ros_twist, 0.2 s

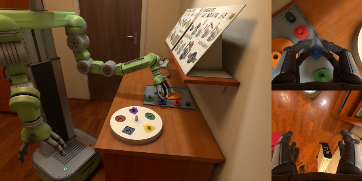R 417 -322 26, 0 0 -100, 70 71 0, 126, tips 18 -74 147, 18 74 147, -18 74 147, -18 -74 147. L 675 345 61, 49 -11 -87, -22 -97 0, 28, tips 18 22 147, 18 -22 146, -18 -22 147, -18 22 147. Base. Camera 946 -510 551, -44 77 -46, 86 51 3

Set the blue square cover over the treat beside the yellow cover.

right_twist: {linear: {x: 0.000, y: 0.000, z: 0.000}, angular: {x: 0.00, y: 0.00, z: 0.00}}
right_gripper: {position: 0.126}
right_thumb: {thumb_x: 0.000, thumb_y: 0.000, thumb_z: 0.000}
right_index: {index_x: 0.000, index_y: 0.000, index_z: 0.000}
right_middle: {middle_x: 0.000, middle_y: 0.000, middle_z: 0.000}
right_ring: {ring_x: 0.000, ring_y: 0.000, ring_z: 0.000}
left_twist: {linear: {x: 0.009, y: 0.000, z: -0.072}, angular: {x: 0.00, y: 0.00, z: 0.00}}
left_gripper: {position: 0.028}
left_thumb: {thumb_x: 0.000, thumb_y: 0.000, thumb_z: 0.000}
left_index: {index_x: 0.000, index_y: 0.000, index_z: 0.000}
left_middle: {middle_x: 0.000, middle_y: 0.000, middle_z: 0.000}
left_ring: {ring_x: 0.000, ring_y: 0.000, ring_z: 0.000}
cmd_vel: {linear: {x: 0.000, y: 0.000}, angular: {z: 0.00}}
